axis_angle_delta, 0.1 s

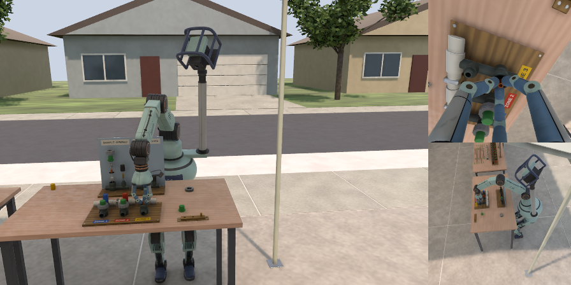R 570 -108 73, 0 0 -100, 98 -20 0, 7, tips 0 -10 146, 11 6 146, -10 6 146. Base. Camera 2027 84 685, -97 9 -23, 10 100 -1

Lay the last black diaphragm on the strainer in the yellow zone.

gripper: 0.4; thumb: 0.0 0.1 0.0; index: -0.1 0.0 0.0; middle: 0.1 0.0 0.0
base: 0.0 0.0 0.0
